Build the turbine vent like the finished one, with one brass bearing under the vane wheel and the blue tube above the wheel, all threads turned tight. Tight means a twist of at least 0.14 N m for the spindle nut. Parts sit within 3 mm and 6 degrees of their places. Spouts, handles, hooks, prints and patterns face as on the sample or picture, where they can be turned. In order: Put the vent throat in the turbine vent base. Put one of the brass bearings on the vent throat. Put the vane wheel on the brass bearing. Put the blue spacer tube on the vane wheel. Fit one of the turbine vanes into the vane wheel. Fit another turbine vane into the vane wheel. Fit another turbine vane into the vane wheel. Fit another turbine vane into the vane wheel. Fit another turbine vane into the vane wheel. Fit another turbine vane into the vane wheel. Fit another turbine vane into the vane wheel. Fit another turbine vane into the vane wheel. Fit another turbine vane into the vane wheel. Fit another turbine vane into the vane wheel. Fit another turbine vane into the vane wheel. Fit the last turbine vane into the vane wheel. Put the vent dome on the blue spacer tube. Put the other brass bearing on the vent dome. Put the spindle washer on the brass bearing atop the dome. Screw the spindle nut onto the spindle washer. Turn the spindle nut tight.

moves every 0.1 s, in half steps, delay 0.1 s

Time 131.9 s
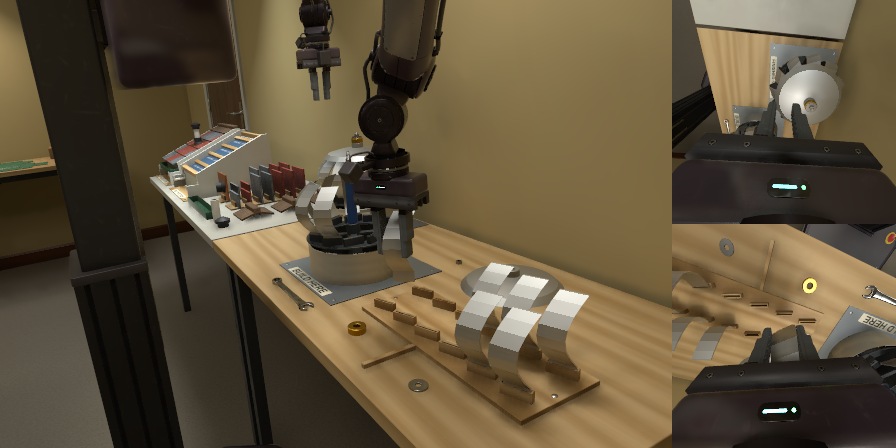C517 R516569445503600501415502553034e525464380 L488515599500600500589500547022e417426590

R454466606497452500500e561508631
R452466604496452502500e552500642
R454468601496454502500e535494644
R458472597496458502500e522482638
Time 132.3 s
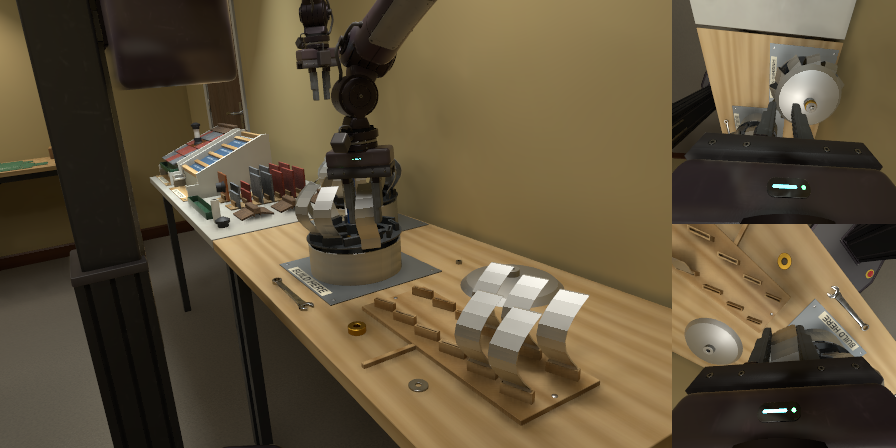C517 R506562469502600499402502518034e536464410 L488515599500600500588500547022e417426590

R469488582497470500500e507486619
R481506567500482500500e498498584
R492514547502492501500e495510549
R499512527
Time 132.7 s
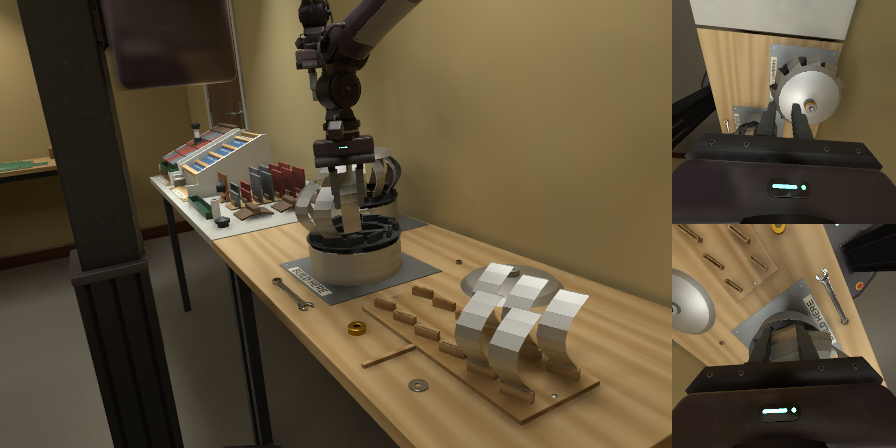C517 R501562484502600497400502502034e537463430 L488515600500600499588500547022e417426590

R501508511
hold
hold
hold
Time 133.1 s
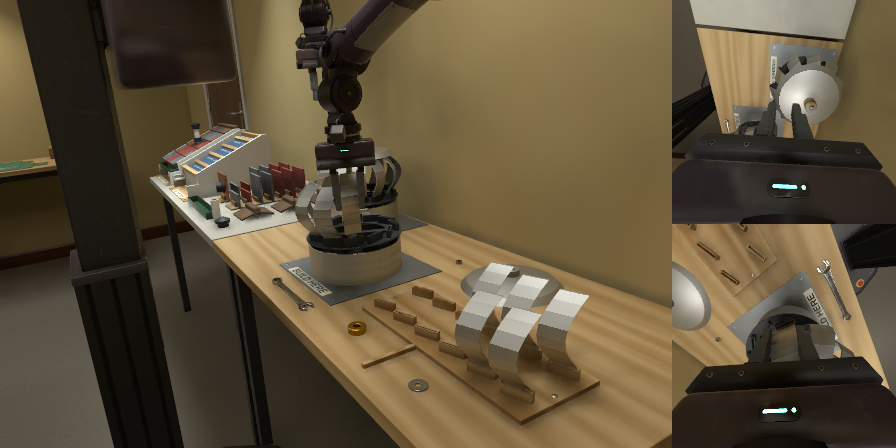C517 R502563486502600498400502503034e536464431 L488515599500600500589500546022e417426590

hold
hold
R499500494
hold
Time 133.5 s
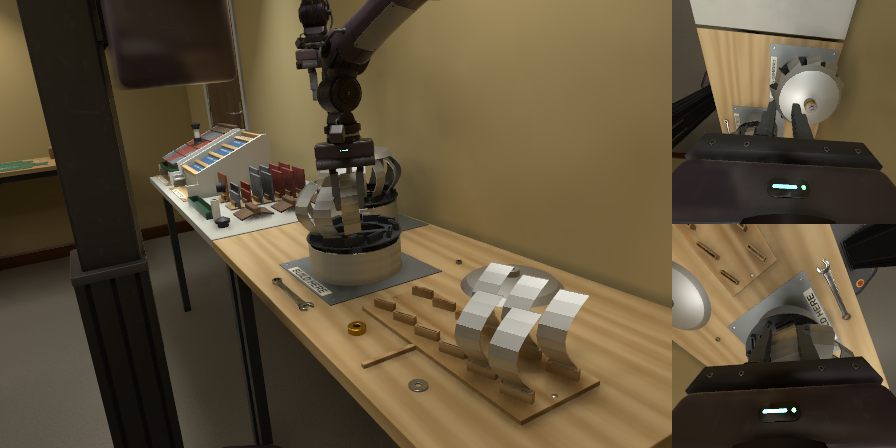C517 R502563486502600498400502503034e536464431 L488515599500600499588500547022e417426590

R501498496
R500498497
hold
hold
hold
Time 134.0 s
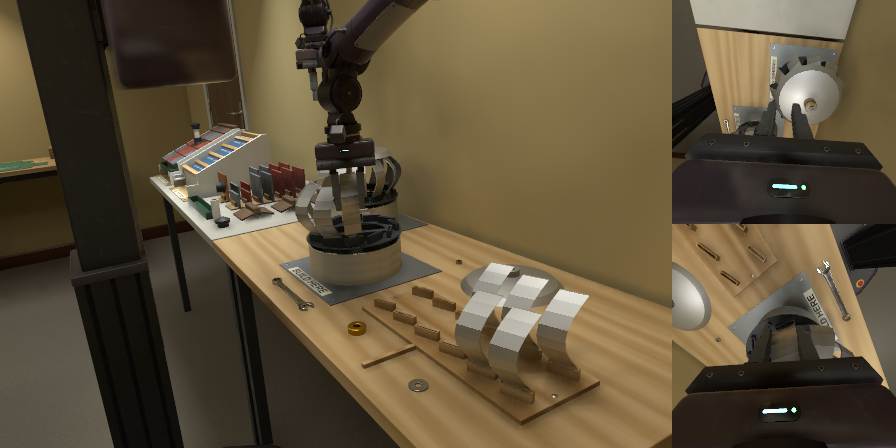C517 R502563486502600498400502503034e536464431 L488515599500600499589500547022e417426590

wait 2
R498500496
R499504494
R499508494
R499510494
R498510496
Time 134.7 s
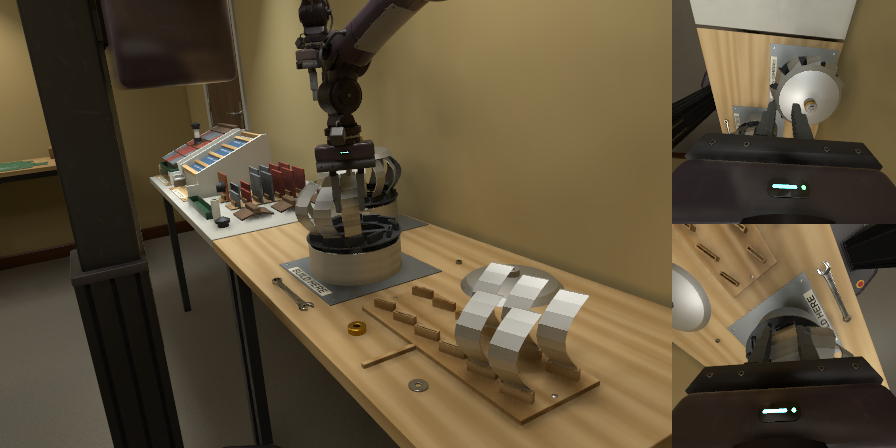C517 R502565485502600498400502503034e536465430 L488515599500600499589500547022e417426590

R500510497
R500510497
R500510497
R500510497
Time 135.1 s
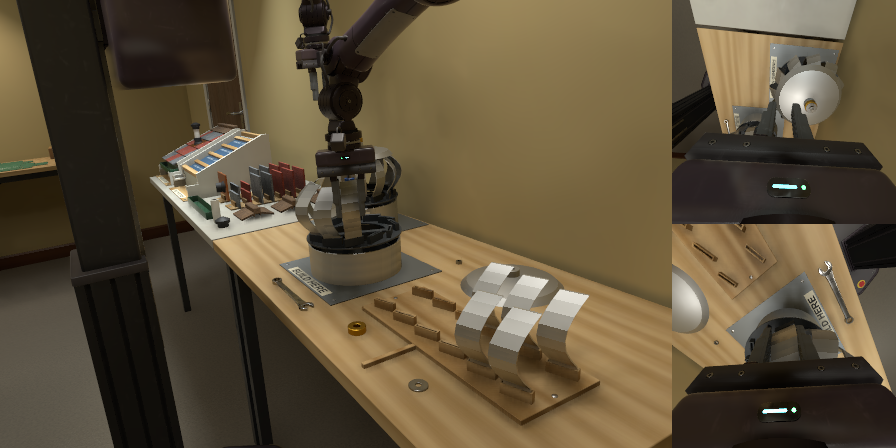C517 R502567485502600498400502503034e536467430 L488515599500600499589500547022e417426590

R500510497
R498506496
hold
hold
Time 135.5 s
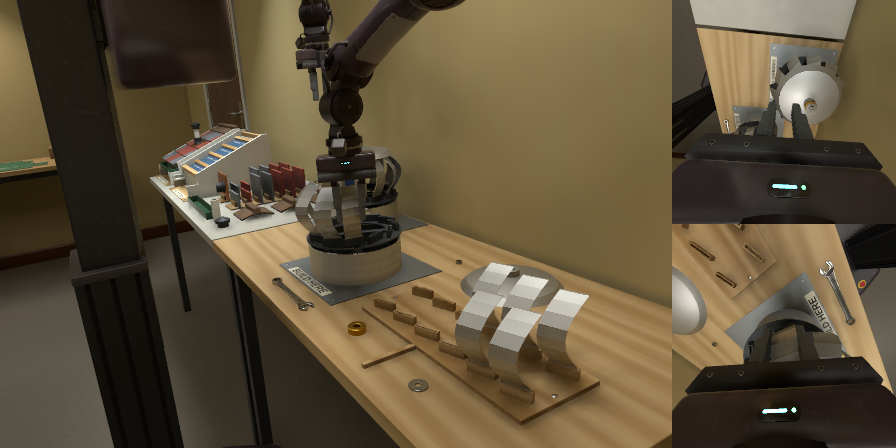C517 R502569485502600498400502503034e536468430 L488515599500600499589500547022e417426590

hold
R491498498500508500500
R482498501500518500500
R473498502500524500500
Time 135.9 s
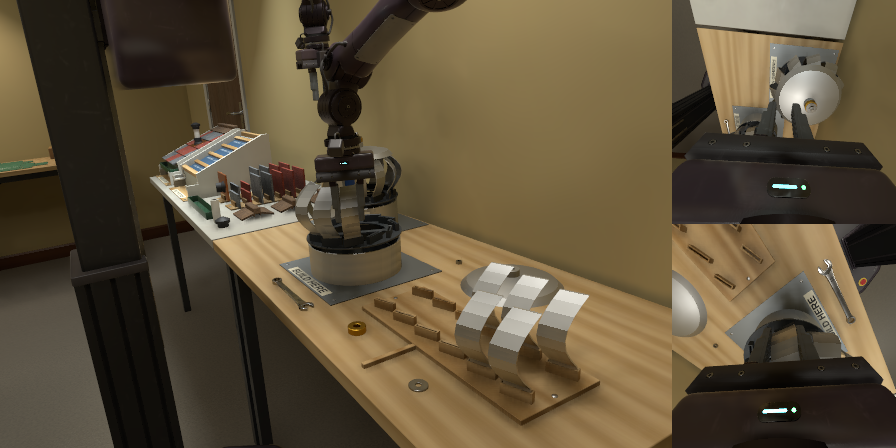C517 R500569485502600498400502509034e536469431 L488515599500600500589500547022e417426590

R469498504500530500500
R468500506500532500500
R469500507502532501500e492512519
R471500508502532501500
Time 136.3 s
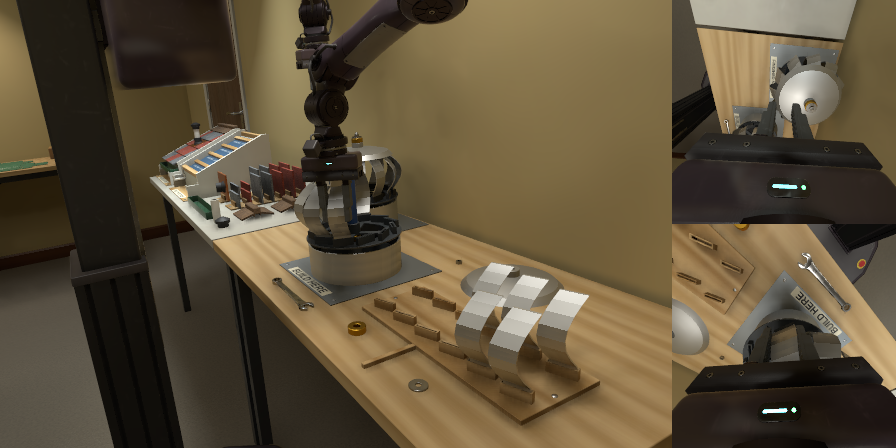C517 R493569487502600497405502533034e534472435 L488515599500600499588500547022e417426590

R473498509502532501500
R475498509500528500500
R481498508500522500510
R489500504500512500508
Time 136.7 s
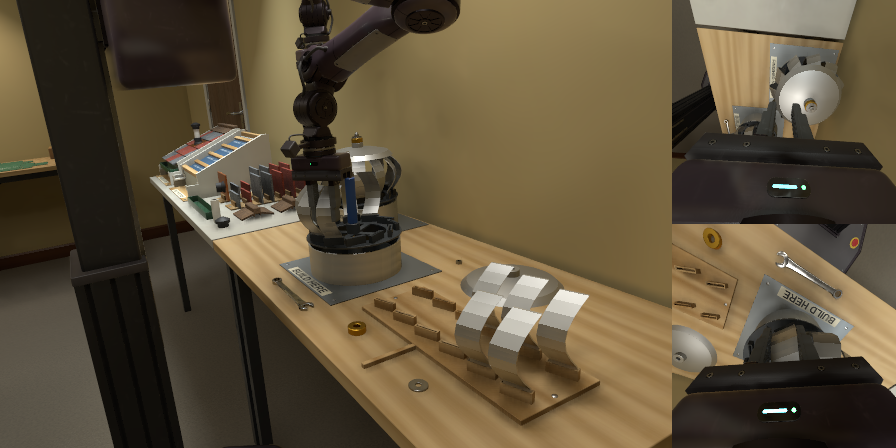C517 R488569489501600497415502552034e532475439 L488515599500600499589500547022e417426590

hold
hold
hold
hold
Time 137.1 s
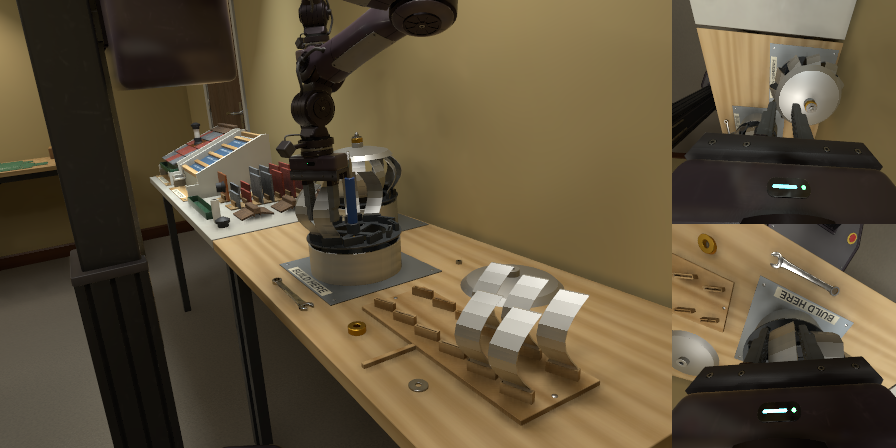C517 R488569490501600497415502553042e532475439 L488515599500600500589500547022e417426590

hold
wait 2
R500486497501500498503e505478506
R500470497e510458510
R498444496e511438511
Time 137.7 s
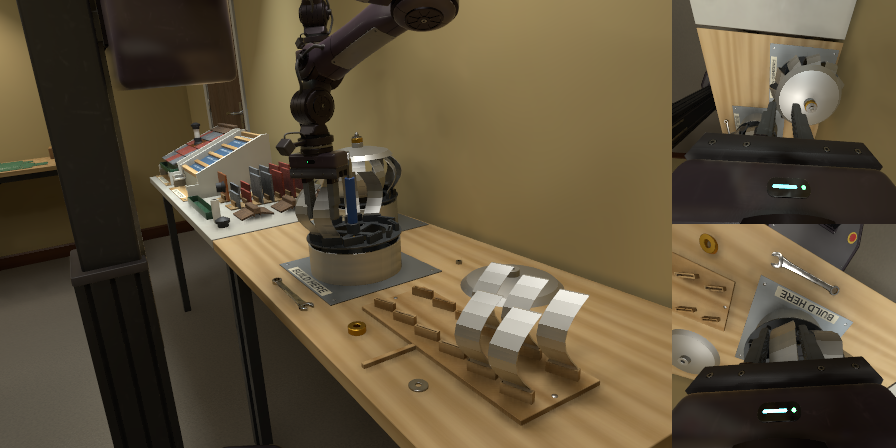C517 R488566490501600497415503553045e533471441 L488515599500600499589500547022e417426590

R497426498e511414516
R500428497e509410512
R502442494e506440499
R511468483499502502500e506472482
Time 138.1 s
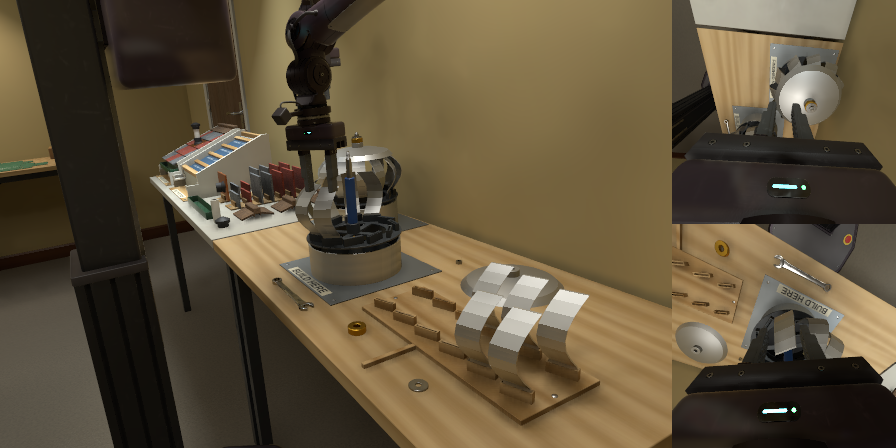C517 R488551489502600498415503553045e535454443 L488515600500600499588501547022e417426590

R523492470500506500503
R541508451503510500500
R557518430503514500500
R566524417503518500500
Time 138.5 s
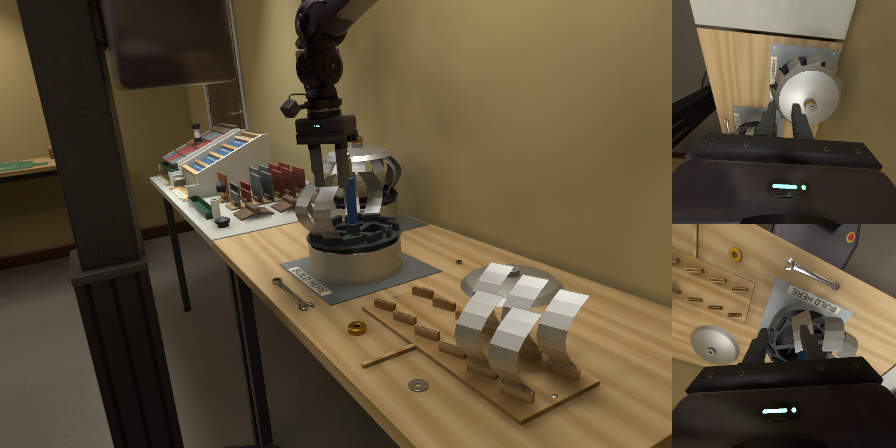C517 R497552480501600498420502559048e538453428 L488515600500600499589500547022e417426590

R574526411504518498500e501498372
R578526409504518498500
R578524409504520498500
R578524409501520498500
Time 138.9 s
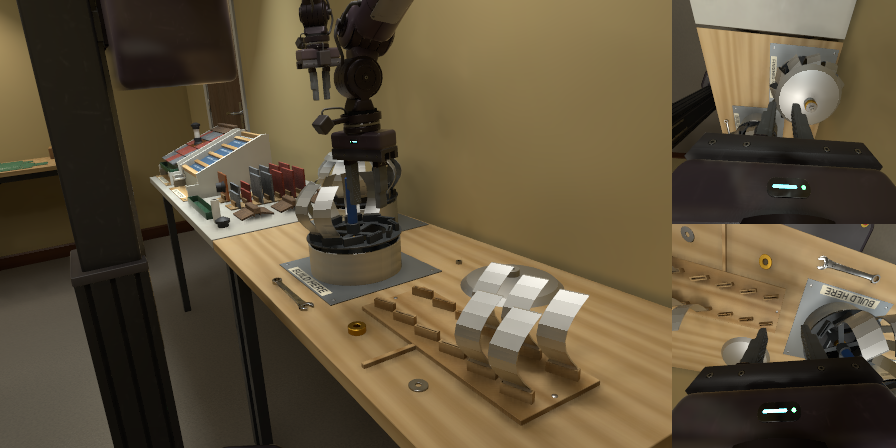C517 R514558460502600501429501570048e534454398 L488515599500600499588500547022e417426590

R577524410501520498500
R577526410504520498500
R578526409504520498500
R577524408504520498500
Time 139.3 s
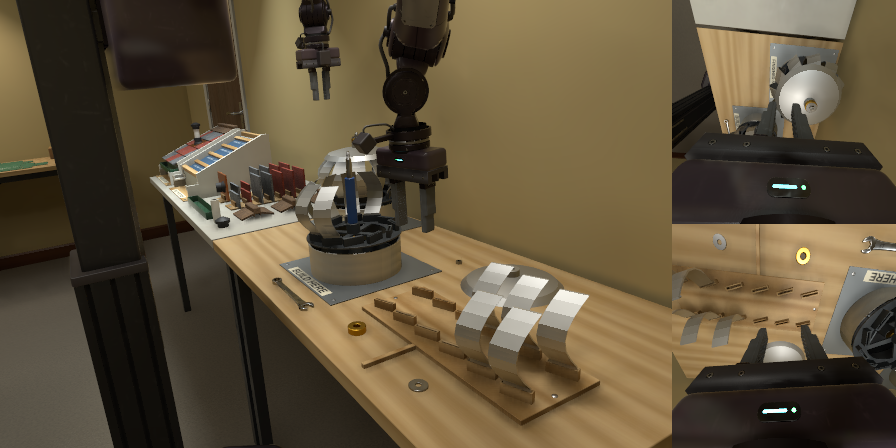C517 R532564440503600503441499580048e522455375 L488515599500600500589500547022e417426590

R573524412503518500500
R564522423503516500500
R554516440501514498500
R534514463501510498500
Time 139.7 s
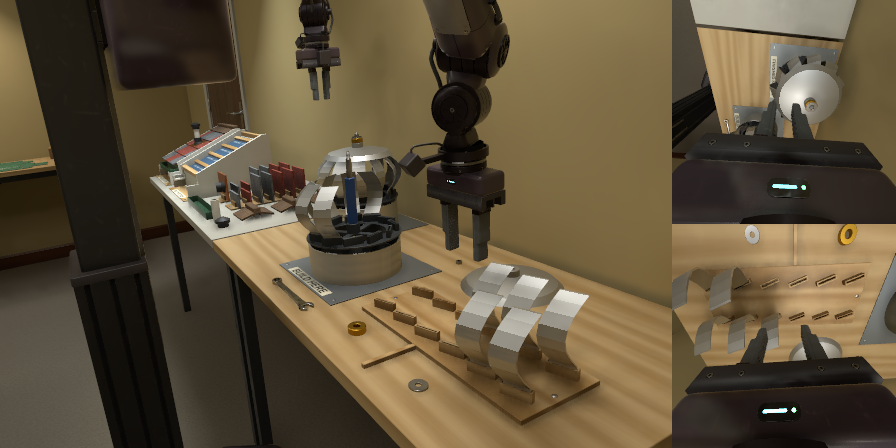C517 R546569423504600505451498587048e514456366 L488515599500600500589500547022e417426590

R515512481
R505506491
hold
hold
